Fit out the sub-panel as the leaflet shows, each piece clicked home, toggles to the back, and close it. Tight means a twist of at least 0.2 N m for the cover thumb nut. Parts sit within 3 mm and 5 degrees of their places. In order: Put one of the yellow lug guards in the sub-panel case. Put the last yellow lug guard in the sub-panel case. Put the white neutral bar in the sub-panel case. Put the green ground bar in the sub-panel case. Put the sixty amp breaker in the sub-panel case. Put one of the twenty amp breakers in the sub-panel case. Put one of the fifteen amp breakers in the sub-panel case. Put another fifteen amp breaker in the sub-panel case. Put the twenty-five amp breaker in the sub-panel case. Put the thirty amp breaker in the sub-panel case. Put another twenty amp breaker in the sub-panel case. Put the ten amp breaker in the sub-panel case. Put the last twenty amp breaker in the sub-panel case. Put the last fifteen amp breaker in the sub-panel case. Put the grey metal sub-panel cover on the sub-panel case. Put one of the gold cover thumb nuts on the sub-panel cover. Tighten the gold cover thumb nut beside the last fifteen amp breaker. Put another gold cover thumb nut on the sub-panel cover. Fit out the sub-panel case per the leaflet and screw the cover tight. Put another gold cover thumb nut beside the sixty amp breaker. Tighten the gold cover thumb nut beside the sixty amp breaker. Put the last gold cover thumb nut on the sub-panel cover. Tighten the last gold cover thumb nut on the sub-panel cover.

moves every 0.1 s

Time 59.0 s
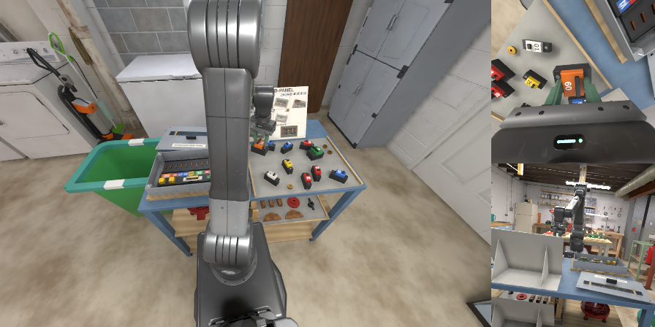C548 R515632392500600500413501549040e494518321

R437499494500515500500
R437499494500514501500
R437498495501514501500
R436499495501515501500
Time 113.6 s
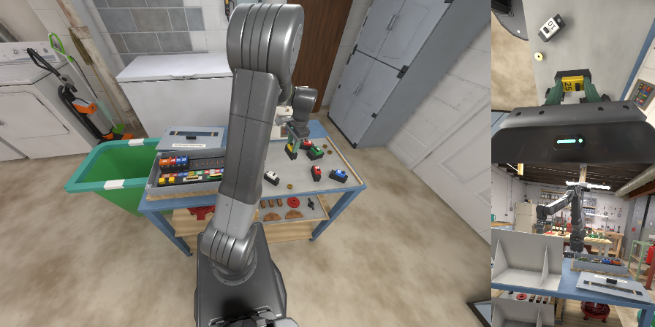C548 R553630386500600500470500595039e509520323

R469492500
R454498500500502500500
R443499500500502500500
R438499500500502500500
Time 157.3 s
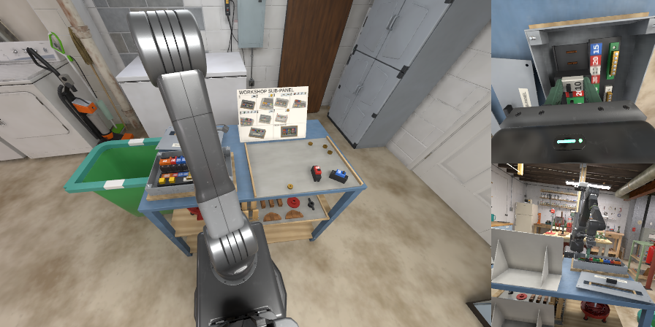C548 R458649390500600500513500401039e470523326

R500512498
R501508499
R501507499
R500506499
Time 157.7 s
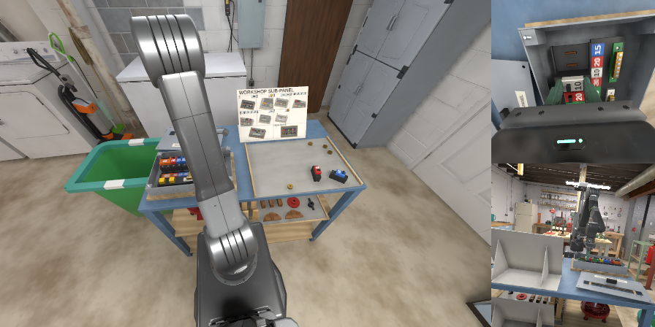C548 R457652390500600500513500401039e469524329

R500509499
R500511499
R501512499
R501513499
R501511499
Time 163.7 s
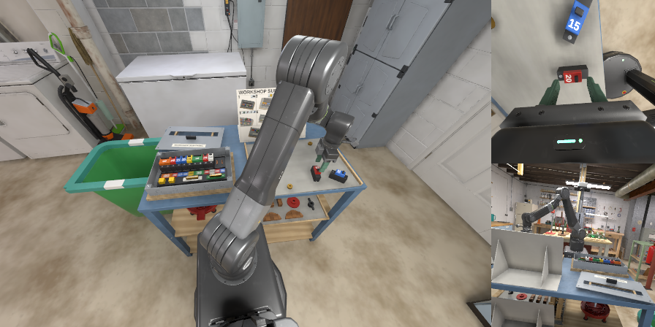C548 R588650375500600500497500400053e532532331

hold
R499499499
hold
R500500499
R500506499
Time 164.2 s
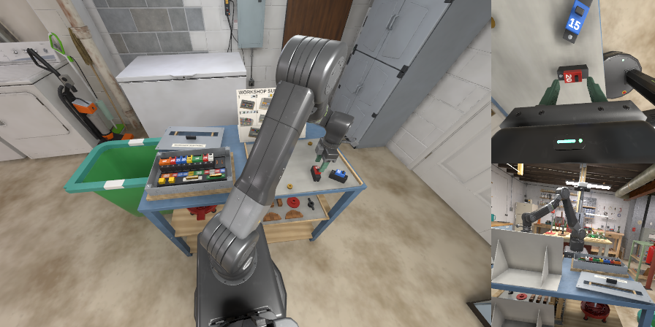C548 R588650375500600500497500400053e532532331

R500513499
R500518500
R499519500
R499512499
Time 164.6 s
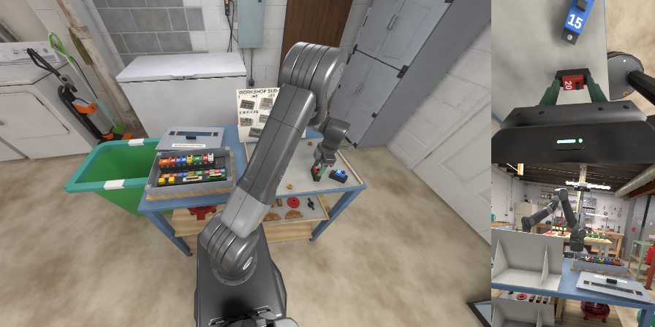C548 R588658375500600500497500400053e534535334

R499504499
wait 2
R499499499500500500460
R499499499500500500460
R500499500500500500460
hold
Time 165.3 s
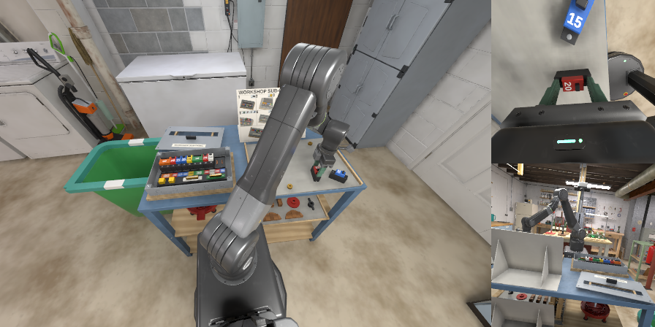C548 R588658375500600500497500400053e535535335

R499499499
R499499499500500500461
hold
hold
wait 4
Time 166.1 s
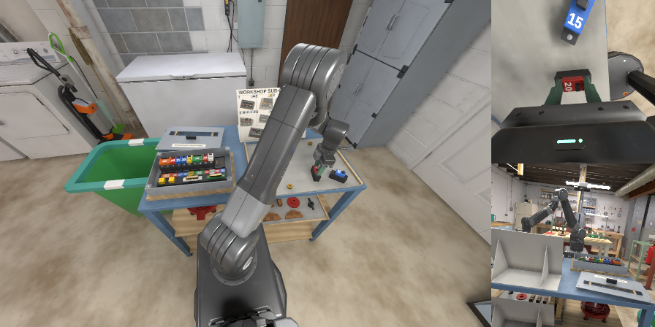C548 R588658375499600500497500400039e535535335

R499492499
R499484499
R499471499
R499461499
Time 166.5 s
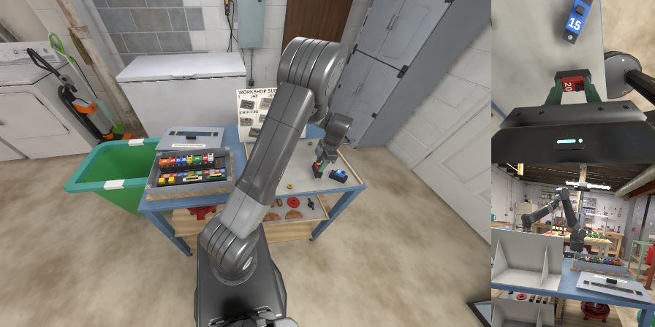C548 R588649375500600500497500400039e532532332

R499455499
R499456499
R497461500500502500500
R493469501500505500500
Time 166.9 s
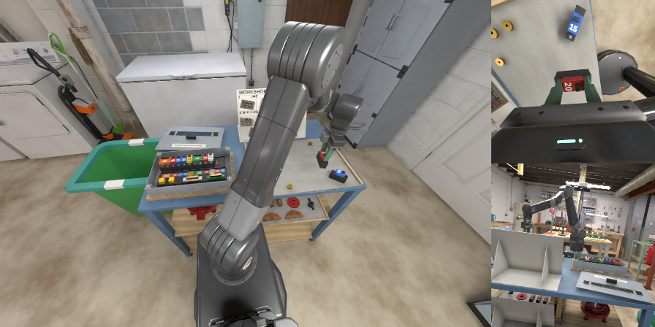C548 R587631375500600500495500400039e526526325

R482481502500512500500
R469492503500520500500
R454497505500530500500
R444499507500538500500
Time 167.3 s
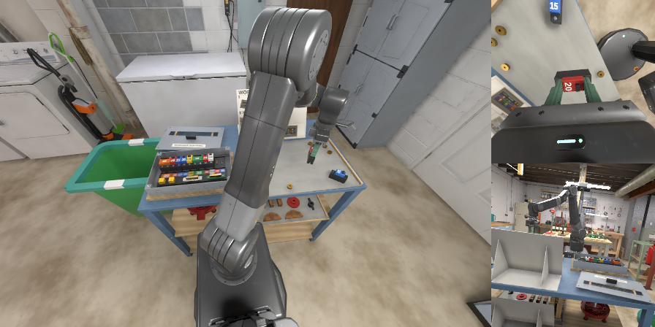C548 R572628377500600500459500409039e518522321

R439499508500542500500
R437499508500543500500
R436499508500544500500
R437499508500544500500
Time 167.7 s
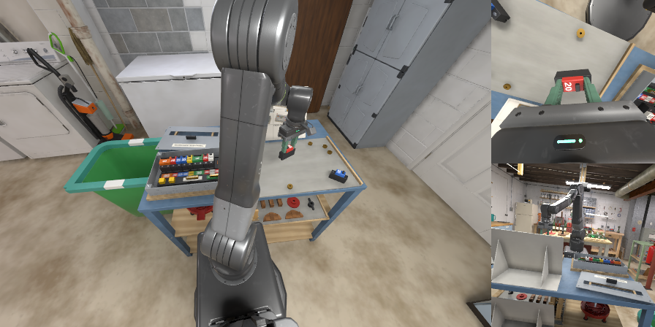C548 R544628380501600500412501453039e505517316

R437499508501543501500
R437499508501543501500
R436499508500544501500
R436500508500544501500
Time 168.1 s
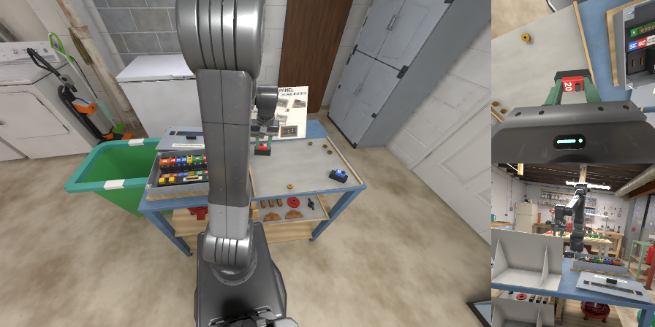C548 R517628384500600500401500517039e495515313

R437499508500543500500
R437499508500543500500
R437499508501544501500
R437499509501544501500
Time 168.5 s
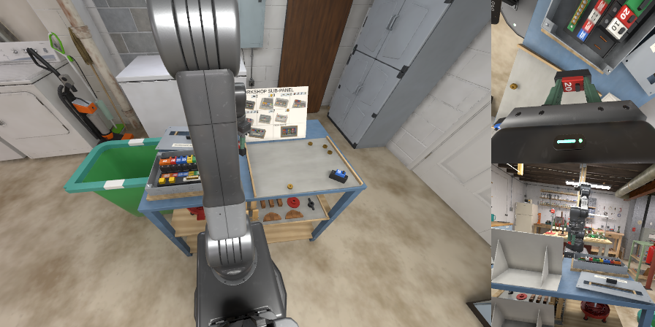C548 R489628387501600500433501574039e487515312

R439499508500542501500
R444500508500539501500
R455502506501531501500
R468506504501522500500
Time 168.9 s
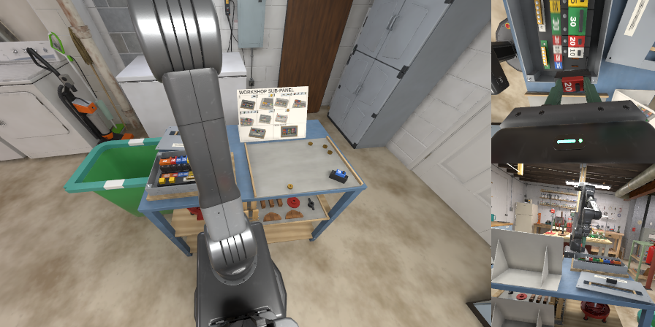C548 R467629390501600500479500598039e479517315

R483514502500512500500
R494521501500505501500
R499517500
R500509500
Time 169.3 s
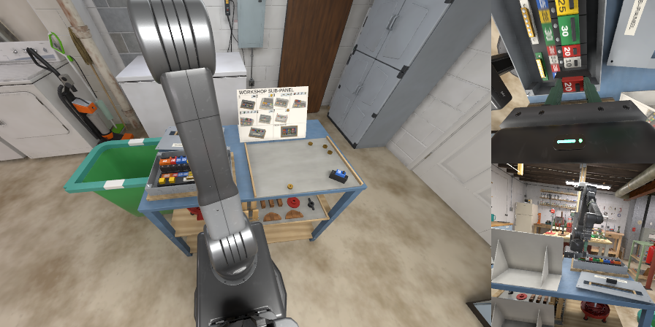C548 R464636390500600500487500599039e476519319

hold
hold
R501499499
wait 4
R501499499
hold
hold
hold
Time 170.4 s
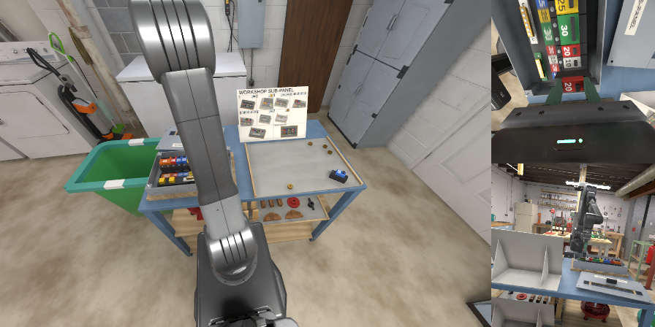C548 R464637390500600500487500599039e476519320

R501506499
R501514500
R499520500
R498523499
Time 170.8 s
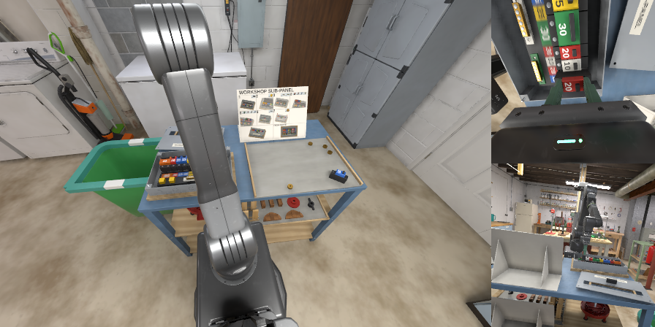C548 R464644391500600500487500599039e474521324

R499521498
R500516499
R500512499
R500509499
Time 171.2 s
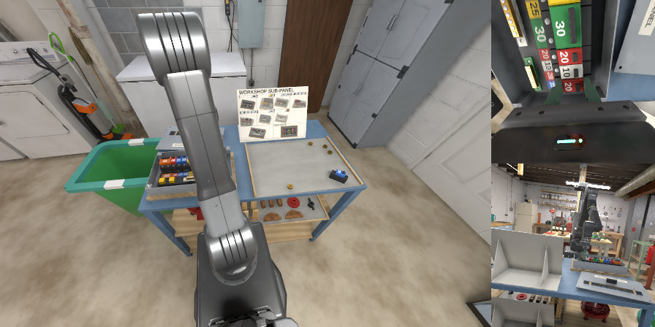C548 R464651390500600500487500599039e472523329

R500507499
R501506499
R501509499
R501511499
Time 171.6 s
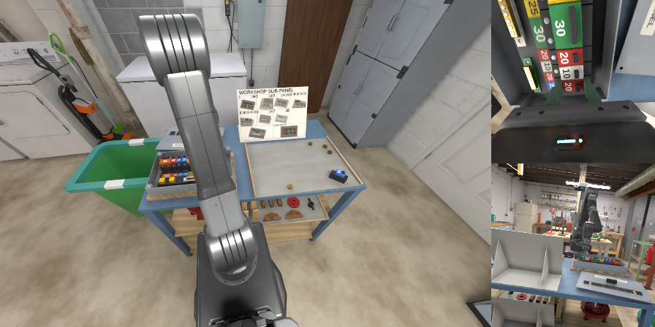C548 R464652391500600500487500599039e471524330

R500512499
R500513499
R500512499
R500509499
R500503499
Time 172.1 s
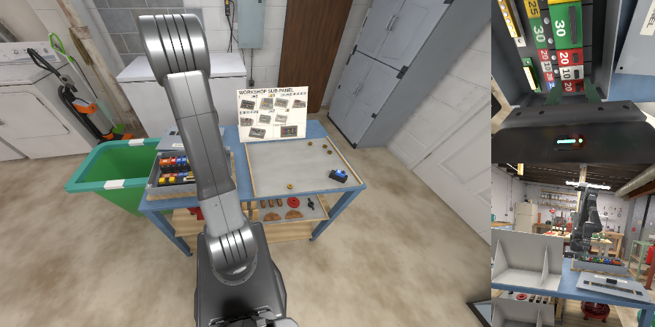C548 R463652391500600500487500599039e471524330

R500498499
R500497499
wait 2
R500498499
R500500499499500500514
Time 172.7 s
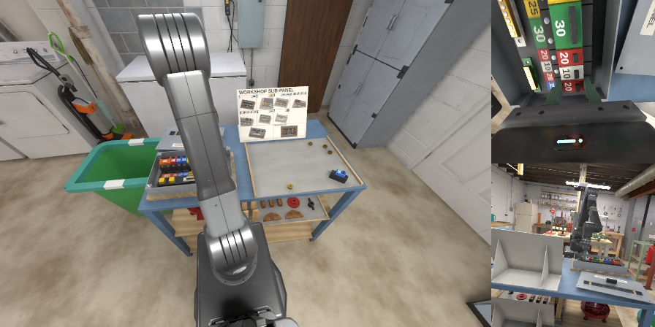C548 R464652390500600500487500599039e472524329

hold
hold
hold
hold
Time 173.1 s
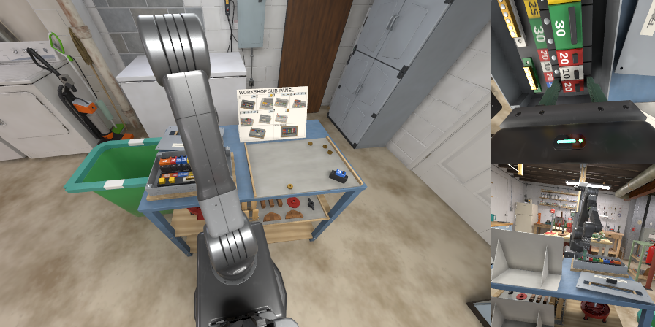C548 R464652390500600500487500599053e471524329

hold
R501499499500500500500
hold
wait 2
R500493499
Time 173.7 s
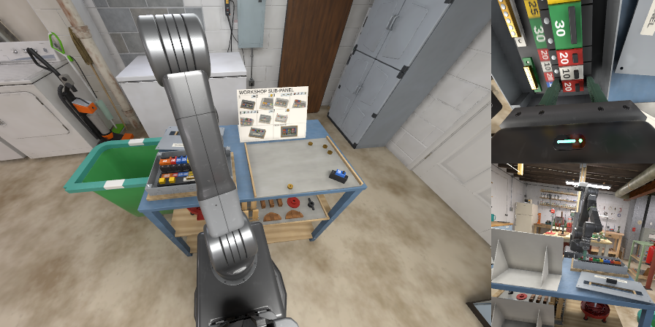C548 R464652390500600500487500599053e472524329

R501485499
R501475499
R502469499
R510475498500498500500
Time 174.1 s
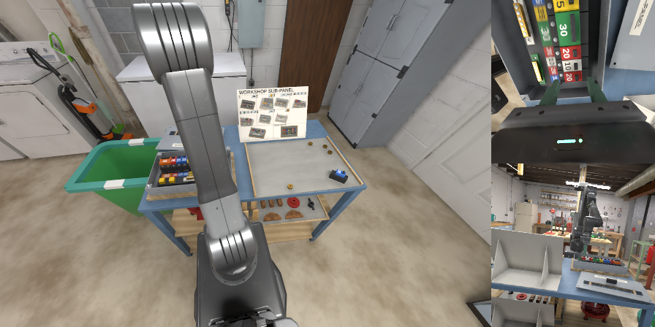C548 R464641390500600500486500599053e474520323

R520485496500496500500
R535493494500494500500
R548498492500492500500
R557500491500491500500
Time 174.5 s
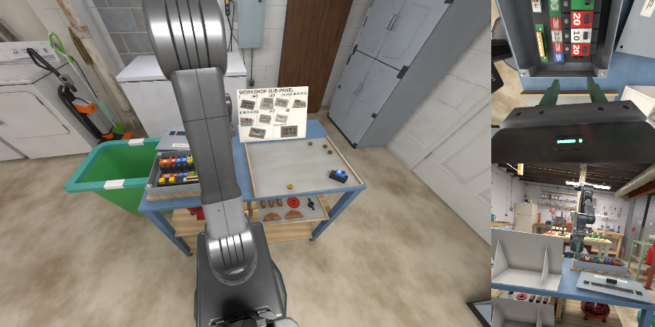C548 R482638388500600500476500597053e481518319

R561500490500490500500
R563499490500489499500
R563499490500489499500
R563500490500489499500
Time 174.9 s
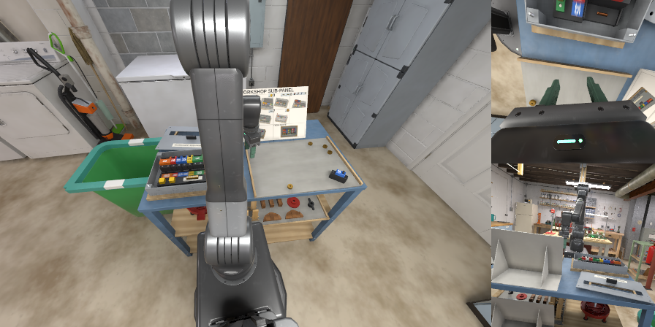C548 R509638384499600500461500592053e491517318

R563500490500489499500
R563500491500489499500
R563500491500490499500
R563500490500490499500
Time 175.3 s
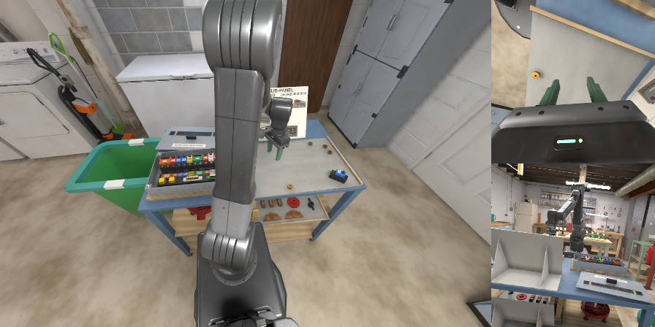C548 R537638381499600500446499584053e501518320

R563499490500489499500
R563499490500489499500
R563500491500489499500
R563500491500489499500
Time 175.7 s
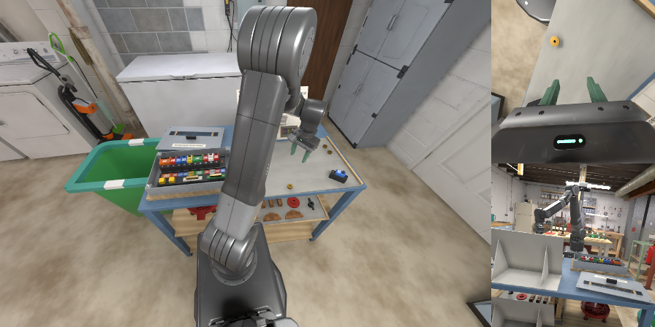C548 R564638377499600500433499574053e513521323

R562500490500490499500
R562500490499490499500
R563500491500489499500
R562500491500489499500
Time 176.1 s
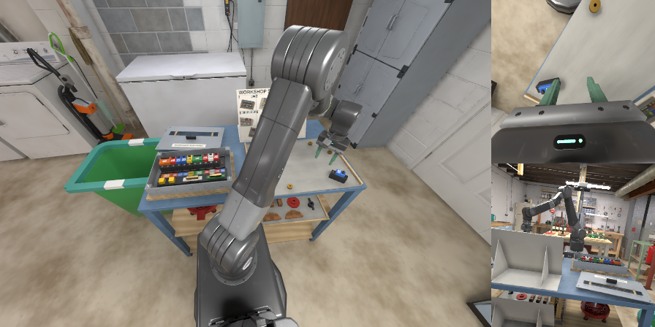C548 R592638373500600500422499562053e528527326

R559500490500490499500
R550503492500491500500
R539508494500493500500
R524517496500496499500
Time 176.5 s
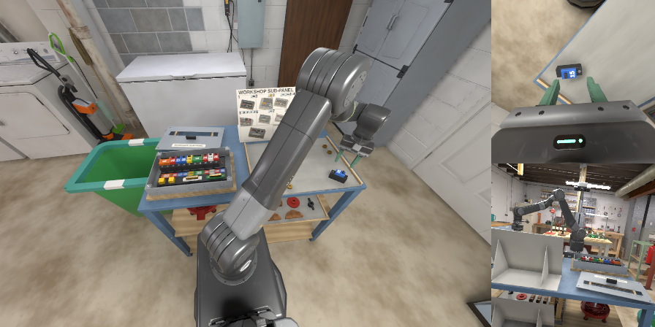C548 R612641370499600500415499552053e542536329

R511524498500498499500
R504521499
R501514499
R499506499
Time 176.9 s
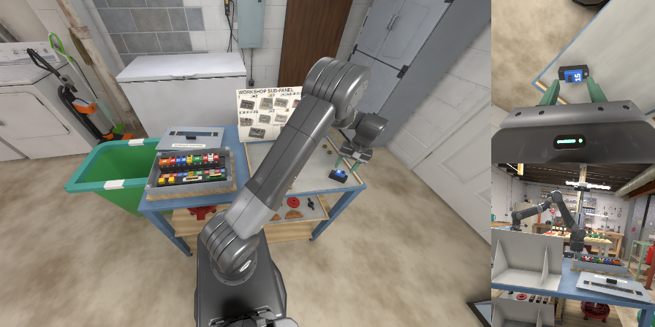C548 R614650370500600500414500551053e547540331

R498501499
hold
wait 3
R499499500
R498499500
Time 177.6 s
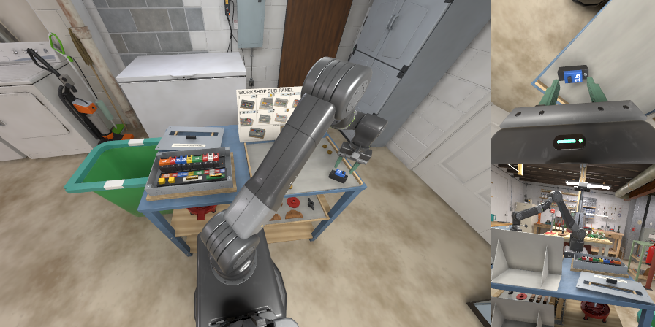C548 R614650370500600500414500551053e546540331

hold
hold
hold
R500506500
R500513500500501500500
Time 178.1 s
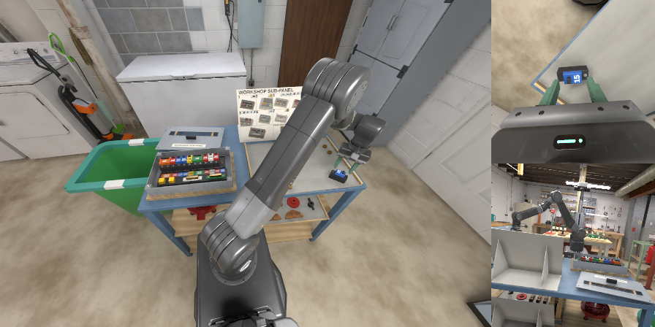C548 R614652370500600500414500552053e547541332

R500518500
R500519499
R499512499
R499504499
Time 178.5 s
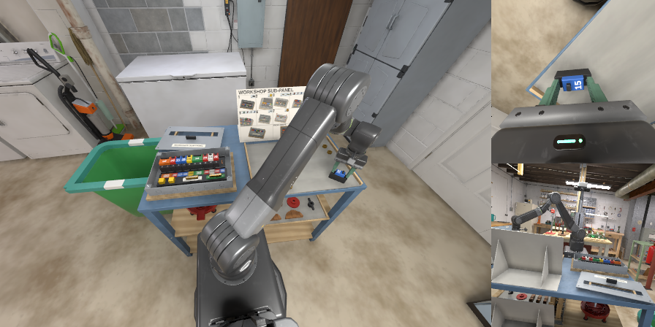C548 R614658370500600500415500552053e549544334

hold
hold
R499499500500500500460
R499499500500500500460
R499499499500500500460
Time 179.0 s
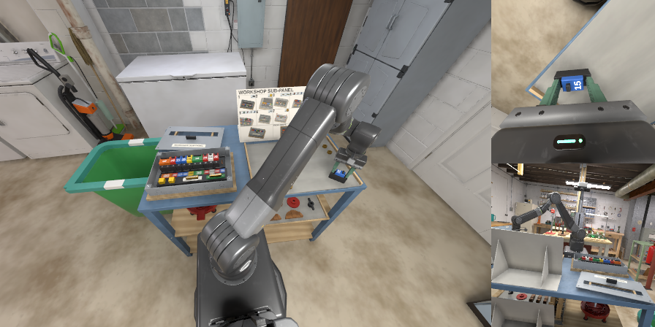C548 R614658370500600500415500552041e549544334

R500499499500500499460
hold
R499499499500500500500
hold
hold
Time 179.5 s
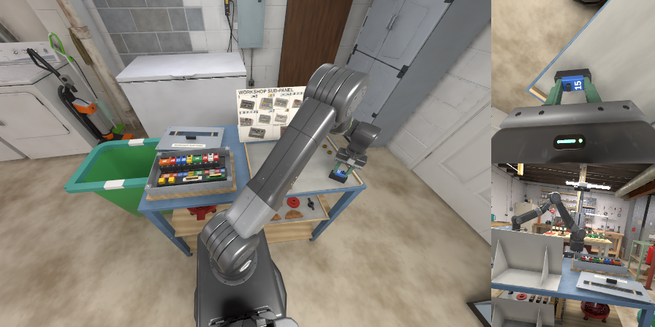C548 R614658370500600500415500552039e549544334

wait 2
R499493500
R499484500
R499471499
R500460499
